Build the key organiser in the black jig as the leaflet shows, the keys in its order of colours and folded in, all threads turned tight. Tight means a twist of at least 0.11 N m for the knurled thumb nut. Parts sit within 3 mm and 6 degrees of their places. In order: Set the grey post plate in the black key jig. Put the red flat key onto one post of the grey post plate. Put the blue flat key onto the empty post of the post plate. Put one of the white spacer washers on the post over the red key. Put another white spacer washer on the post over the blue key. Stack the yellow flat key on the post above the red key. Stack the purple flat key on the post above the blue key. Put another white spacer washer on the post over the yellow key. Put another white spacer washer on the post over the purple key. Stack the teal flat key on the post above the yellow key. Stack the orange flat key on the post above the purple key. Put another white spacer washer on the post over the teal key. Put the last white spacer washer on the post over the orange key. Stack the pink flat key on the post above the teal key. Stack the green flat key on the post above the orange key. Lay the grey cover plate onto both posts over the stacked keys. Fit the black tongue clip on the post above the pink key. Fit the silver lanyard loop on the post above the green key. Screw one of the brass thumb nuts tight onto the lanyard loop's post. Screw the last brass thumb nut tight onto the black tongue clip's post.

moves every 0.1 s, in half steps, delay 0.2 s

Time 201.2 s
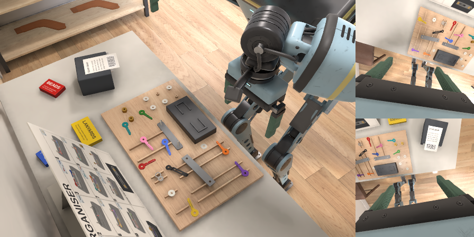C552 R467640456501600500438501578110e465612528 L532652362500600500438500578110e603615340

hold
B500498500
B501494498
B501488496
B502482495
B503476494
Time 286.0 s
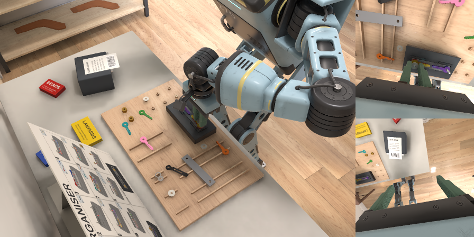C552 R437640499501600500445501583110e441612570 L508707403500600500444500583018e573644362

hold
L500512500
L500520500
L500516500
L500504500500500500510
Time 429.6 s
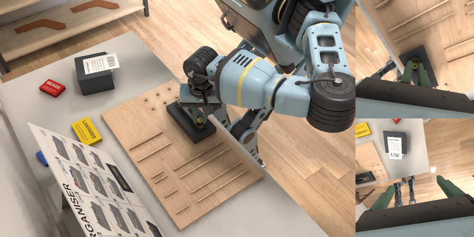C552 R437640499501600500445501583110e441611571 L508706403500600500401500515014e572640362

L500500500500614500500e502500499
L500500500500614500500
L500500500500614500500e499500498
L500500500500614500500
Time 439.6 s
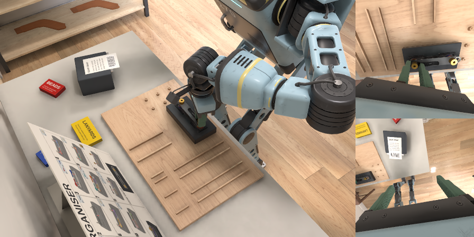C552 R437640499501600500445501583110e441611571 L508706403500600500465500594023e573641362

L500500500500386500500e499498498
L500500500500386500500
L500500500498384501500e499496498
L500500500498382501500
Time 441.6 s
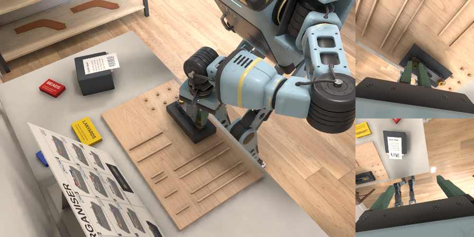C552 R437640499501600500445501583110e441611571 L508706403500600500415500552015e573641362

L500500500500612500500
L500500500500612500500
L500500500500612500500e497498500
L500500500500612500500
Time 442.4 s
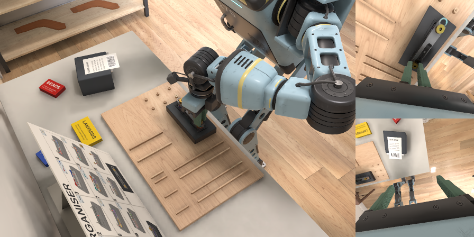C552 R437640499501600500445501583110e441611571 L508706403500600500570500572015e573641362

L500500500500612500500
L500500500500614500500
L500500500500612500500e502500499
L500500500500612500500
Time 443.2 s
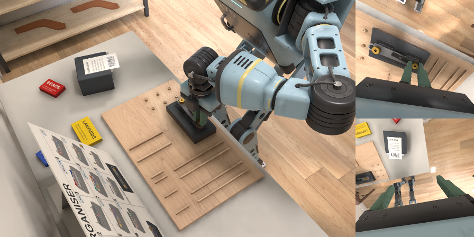C552 R437640499501600500445501583110e441611571 L508706403500600500563500423015e573642362

L500500500
hold
hold
L500500500500530500500
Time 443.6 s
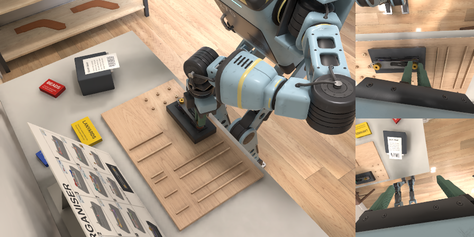C552 R437640499501600500445501583110e441611571 L508706403500600500532500405014e573642362

L500498500500554500500
L500498500500540500500
L500500500500516500500
hold
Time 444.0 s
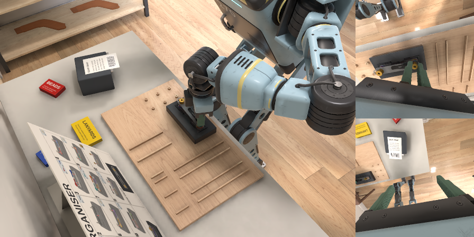C552 R437640499501600500445501583110e441611571 L508706403500600500510500400014e573642362

hold
L498500501500530500500e496494501
L498500501500554500500
L498498501500542500500
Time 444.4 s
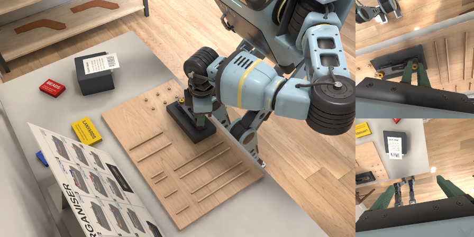C552 R437640499501600499445501583110e441611571 L508706403500600500504500400014e573642362

hold
hold
hold
L500500500501528502500
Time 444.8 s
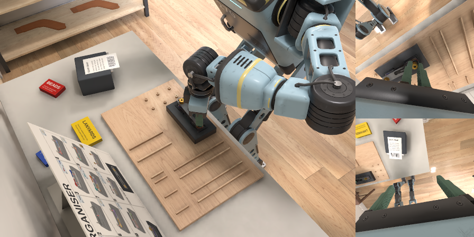C552 R437640499501600499445501583110e441611571 L508706403500600500481500402014e572642362

L498500501501548502500
L498500501500536500500
hold
hold
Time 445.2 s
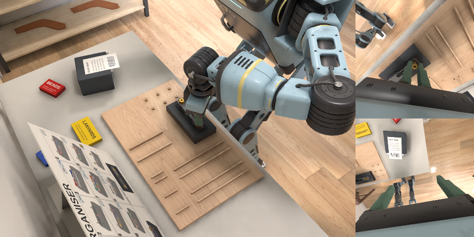C552 R437640499501600500445501583110e441611571 L508706403499600500465500406014e573642362

L500500500500456500510e498494501
L500500500500408500509
L500500500500390500500
L502502499500390500500e500498500
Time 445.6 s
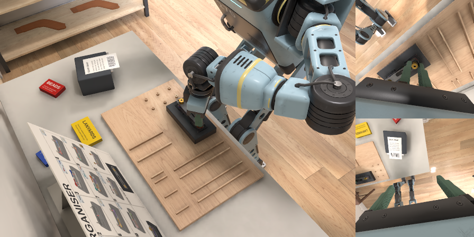C552 R437640499501600500445501583110e441611571 L508706403500600500472500404018e572642362

L502500499500390500500
L500500500500388500500
L501500502500388500500e500496500
L500500500500388500500
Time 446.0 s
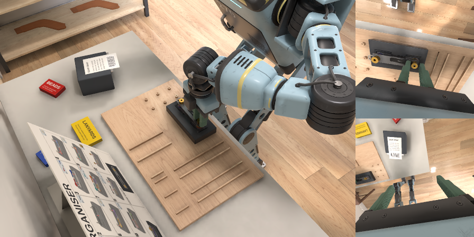C552 R437640499501600500445501583110e441611571 L508706403500600500551500414023e573642362

L500500500500388500500
L502502499500386500500e500498500
L500500500500388500500
L500500500500404500477
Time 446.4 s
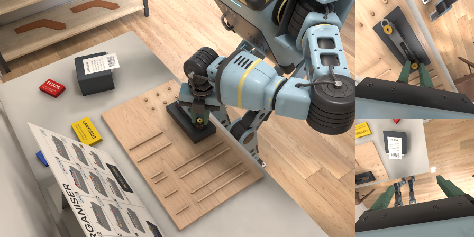C552 R437640499501600500445501583110e441611571 L508706403500600500600500491023e573642362

L500500500499484498500
L500500500499568498500e497496500
L501500502500608500500
L501500502500618500500
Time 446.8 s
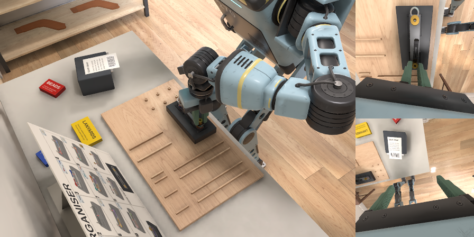C552 R437640499501600500445501583110e441611571 L508706403500600500596500527015e573642362

L503500500502618499500e500498500
L500500500502618499500
L500500500500618500500
L500500500500610500500e502498499
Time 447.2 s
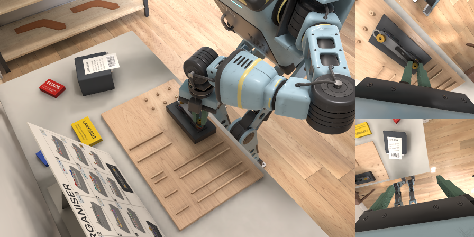C552 R437640499501600500445501583110e441611571 L508706403500600500583500445015e573641362

L500500500500570500500
L500500500500526500500
hold
hold
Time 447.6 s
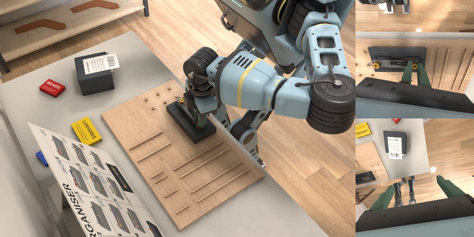C552 R437640499501600500445501583110e441611571 L508706403500600500535500406014e573641362

L500498500500530500500
L500498500500556500500
L500500500500542500500
hold
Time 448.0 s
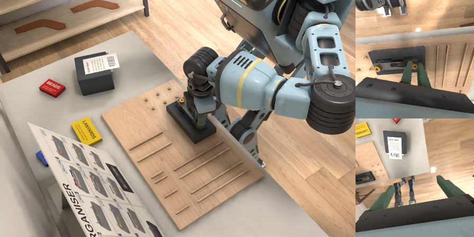C552 R437640499501600500445501583110e441611571 L508706403500600500521500402014e573641362

hold
L498500501500502500510
hold
hold
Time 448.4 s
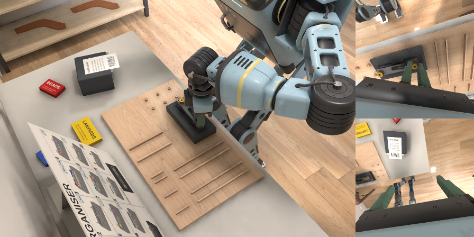C552 R437640499501600500445501583110e441611571 L508706403500600500509500400015e573642362

hold
L500496500500500500520
L500476500
L497452502
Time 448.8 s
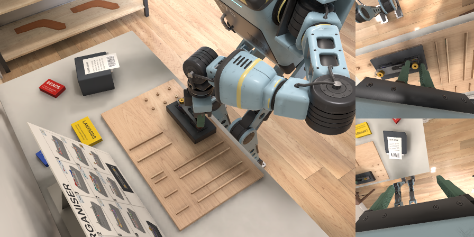C552 R437640499501600500445501583110e441611571 L508706403500600500508500400031e572642362

L487434510e489462506
L473424521
L462424529
L457432535
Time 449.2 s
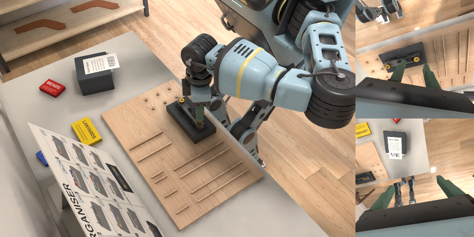C552 R437640499501600500445501583110e441611571 L507697404500600500508500400045e572637363

L460442533
L467454525
L478470517
L487482510
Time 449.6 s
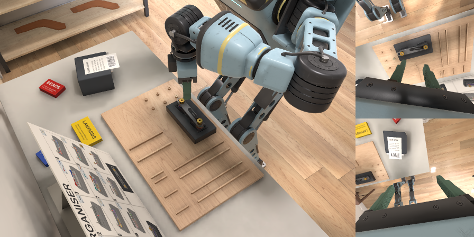C552 R437640499501600500445501583110e441611571 L498682410500600500508500400045e561630367

L494492505
Le500492503
L500500500
hold
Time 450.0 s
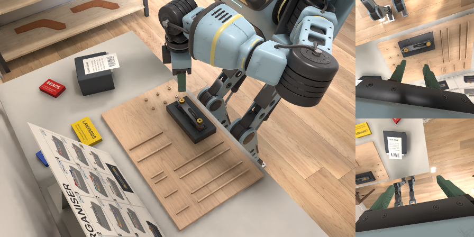C552 R437640499501600500445501583110e441611571 L494677413500600500508500400045e557627368

hold
hold
hold
hold
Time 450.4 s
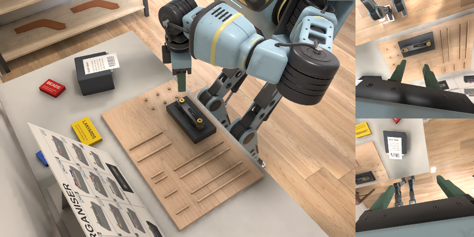C552 R437640499501600499445501583110e441611571 L494677413500600500508500400045e557626369

hold
hold
hold
hold
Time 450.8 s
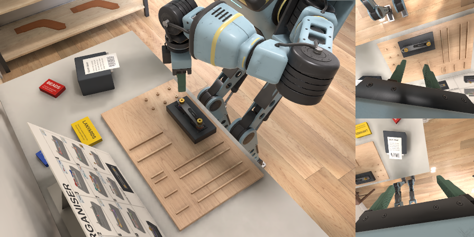C552 R437640499501600500445501583110e441611571 L494677413500600500508500400045e557626369

hold
hold
hold
hold
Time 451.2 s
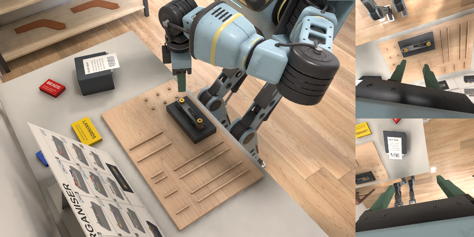C552 R437640499501600500445501583110e441611571 L494677413500600500508500400045e557626369

done
